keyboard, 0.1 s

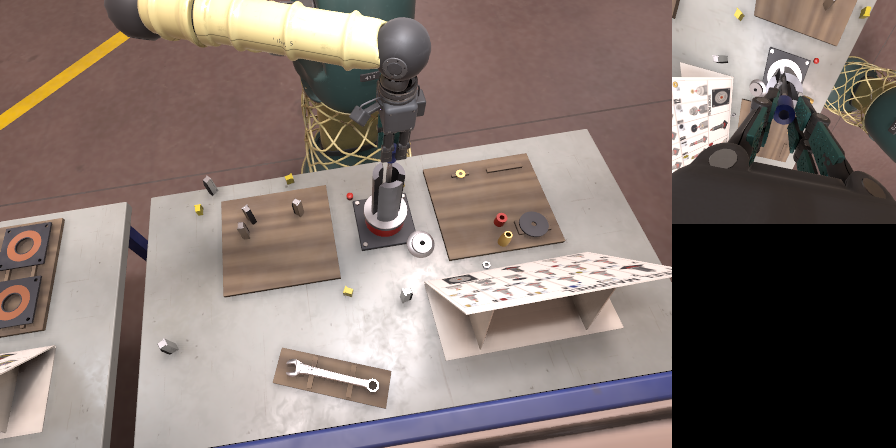R 71 662 506, 0 100 -1, -15 1 99, 24. Base. Camera 993, -5 89 45, 100 6 0

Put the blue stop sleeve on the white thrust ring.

> d1 f4 x4
